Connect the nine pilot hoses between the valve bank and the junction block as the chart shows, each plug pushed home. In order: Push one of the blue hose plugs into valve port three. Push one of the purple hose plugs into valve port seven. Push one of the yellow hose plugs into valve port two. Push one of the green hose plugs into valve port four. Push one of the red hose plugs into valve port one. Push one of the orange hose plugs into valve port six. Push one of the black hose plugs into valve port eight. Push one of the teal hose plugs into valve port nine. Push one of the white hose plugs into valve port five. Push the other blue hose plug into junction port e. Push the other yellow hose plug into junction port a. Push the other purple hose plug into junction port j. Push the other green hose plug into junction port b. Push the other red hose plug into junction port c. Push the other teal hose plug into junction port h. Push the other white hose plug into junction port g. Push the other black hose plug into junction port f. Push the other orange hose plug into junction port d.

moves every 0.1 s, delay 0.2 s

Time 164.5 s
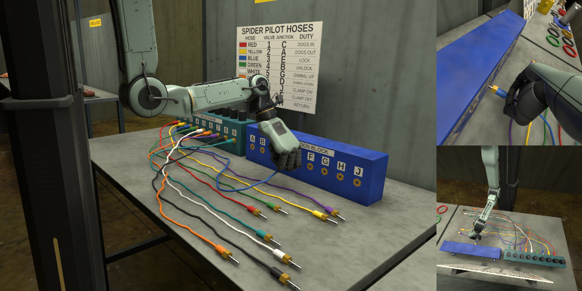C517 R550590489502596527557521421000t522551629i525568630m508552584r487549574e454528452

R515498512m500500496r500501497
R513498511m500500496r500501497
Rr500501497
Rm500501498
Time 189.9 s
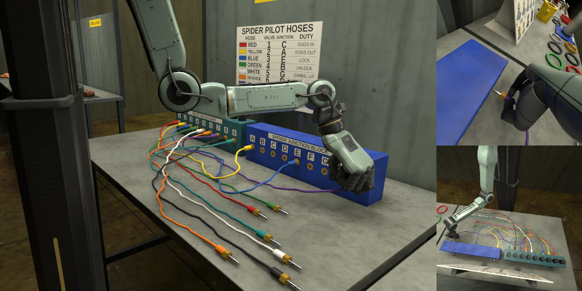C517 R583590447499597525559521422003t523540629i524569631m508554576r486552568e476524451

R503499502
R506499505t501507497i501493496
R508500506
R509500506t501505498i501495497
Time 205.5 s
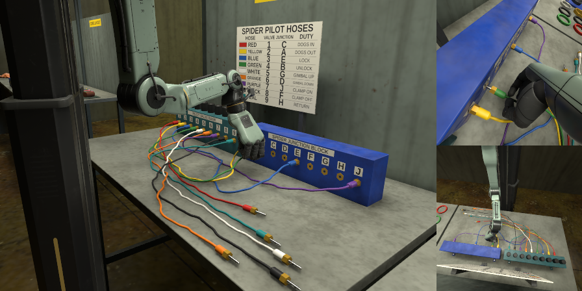C517 R525590519495592538555534424000t522546629i524571631m507552589r486548580e452528453

Rt500505499
Rt500505499
R500500500t500501499
R500500501t501507495i501492496m500500498r500500498
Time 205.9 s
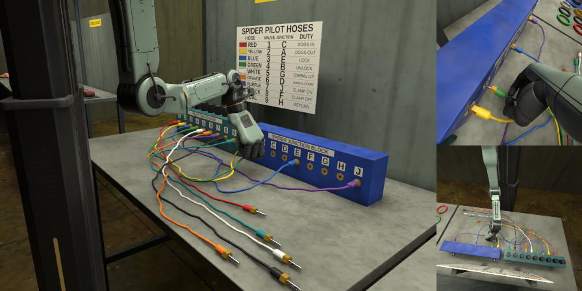C517 R525590519494592538555534424000t522550630i524571631m507552589r486548580e452528453

R501500503t503514491i503485493m501500496r500500496
R505499505t503519488i504482490
R509499508m500500496r500500496
R512499510m500500496r500500497
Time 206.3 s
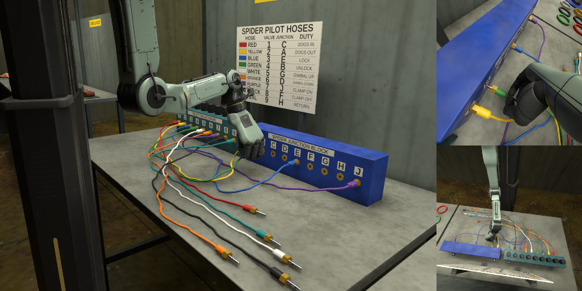C517 R525590519494592538555534424000t523551629i525568630m508552586r486548577e453528453

R515498512m500500496r500500497
R516499513m500500496r500501497
R515499513m500500496r500501497
R513498511m500500496r500501497
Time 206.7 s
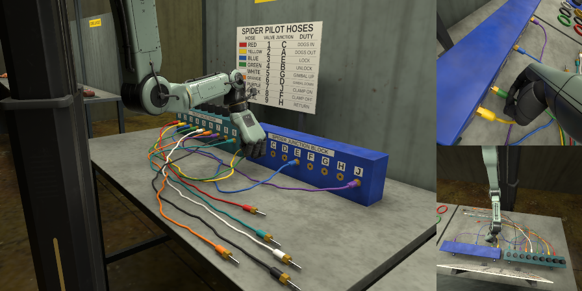C517 R529590522494593537555534424000t522551629i525568630m508552581r486549572e456527457

Rm500501497r500501497
Rr500501498
Rm500501499r500502498
Rm500501499
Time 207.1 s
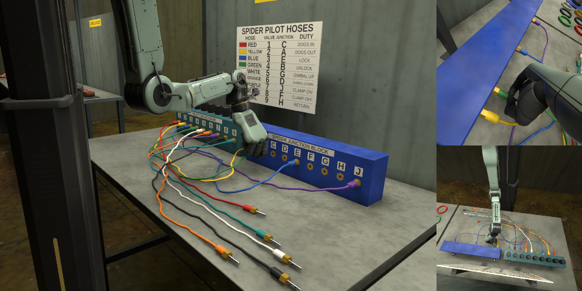C517 R529590522494593537554534423000t520552628i525568630m508553577r486550568e456527457

R510498509
R505498505t504510493i502489494m500500503r500499503
R500499501t502495498i500500499m500499507r500499506
R500499501t502485500i499508501m500497510r500497510
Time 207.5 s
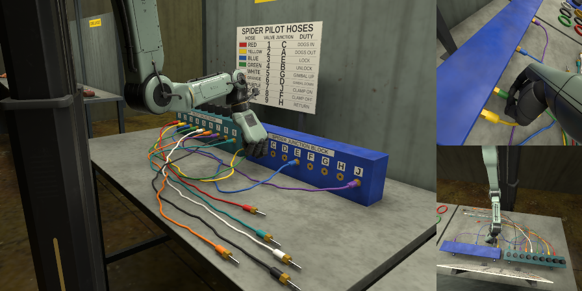C517 R529590522495593538555534423000t520551629i525568630m508554577r486551568e456527457

Rt502484501i499510501m500499508r500497508
R500498501t501488501i499508501m500500506r500499506
R498495499t500496500m500501504
R498491499i499500500
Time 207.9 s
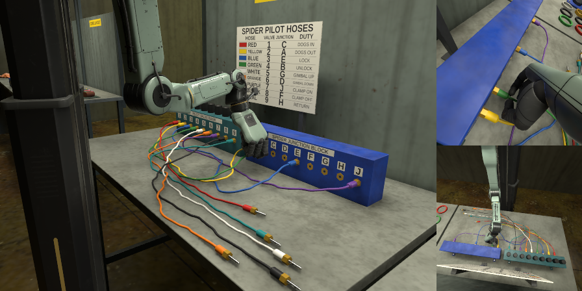C517 R529589522495592538555534424009t522536629i524577631m508552587r487548578e455527456

R498487498t500501500i500499500
R496481494500502501500
R493478486499505503500
R492482471498509504500
